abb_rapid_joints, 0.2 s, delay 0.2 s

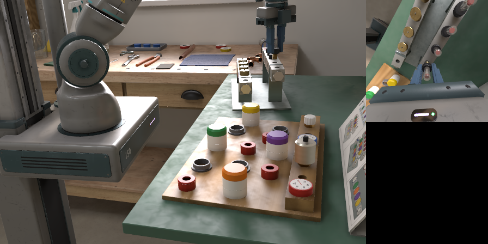R joints -29 35 17 84 -11 63 -83, 498 367 163, 0 0 -100, 76 65 0, 23. Torso joints 550. Base. Camera 484 -824 397, -21 91 -36, 98 21 -6
MoveAbsJ [-28.5,34.9,17.1,83.5,-10.6,63.2,-82.9], vmax, fine, tool0;
g_MoveTo 23.4;
Set_torso [550.1];
Set_base [0.0,0.0,0.0];

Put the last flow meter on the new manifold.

MoveAbsJ [-28.8,35.5,16.7,84.8,-11.3,61.5,-82.4], vmax, fine, tool0;
g_MoveTo 0.0;
